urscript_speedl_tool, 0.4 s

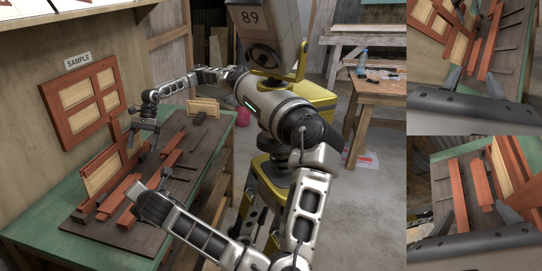R -274 561 864, -21 80 -56, -94 0 35, 95. L -210 524 554, -44 50 74, 63 76 -14, 54. Base. Camera 1548, -3 51 86, 100 5 0

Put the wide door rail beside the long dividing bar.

speedl(in_tool([-0.026, 0.046, 0.193, 0.01, 0.12, -0.01]), a=5) # right
rq_move(35) # right
speedl(in_tool([0.000, 0.000, 0.000, 0.00, 0.00, 0.00]), a=5) # left
rq_move(129) # left
set_base([0.000, 0.000, 0.000])
